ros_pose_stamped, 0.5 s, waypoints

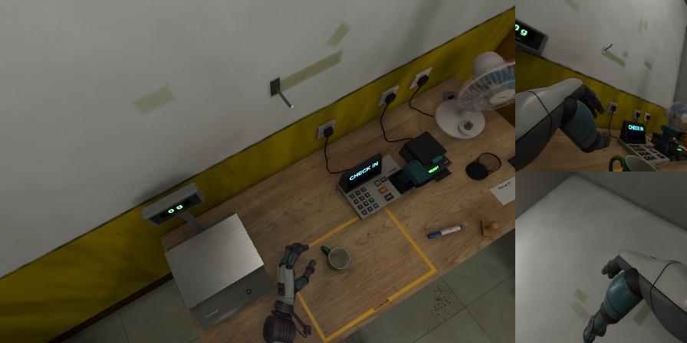R 758 -158 970, 31 93 17, 88 -35 33, 119, tips 21 -14 152, 30 130 154, 6 130 155. L 450 378 162, 71 -61 -34, -67 -46 -58, 45, tips 21 -25 153, 30 -91 154, 5 -90 154. Camera 283 443 1240, 41 10 -91, 4 -99 -9
right_pose: {position: {x: 0.7584, y: -0.1577, z: 0.9702}, orientation: {x: -0.451, y: -0.459, z: -0.687, w: 0.337}}
right_gripper: {position: 0.1190}
right_thumb: {thumb_x: 0.0213, thumb_y: -0.0136, thumb_z: 0.1519}
right_index: {index_x: 0.0299, index_y: 0.1296, index_z: 0.1536}
right_middle: {middle_x: 0.0058, middle_y: 0.1302, middle_z: 0.1545}
left_pose: {position: {x: 0.4498, y: 0.3781, z: 0.1618}, orientation: {x: 0.633, y: -0.520, z: 0.573, w: 0.012}}
left_gripper: {position: 0.0448}
left_thumb: {thumb_x: 0.0208, thumb_y: -0.0254, thumb_z: 0.1526}
left_index: {index_x: 0.0299, index_y: -0.0908, index_z: 0.1544}
left_middle: {middle_x: 0.0054, middle_y: -0.0903, middle_z: 0.1540}

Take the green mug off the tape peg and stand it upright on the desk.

finished: true
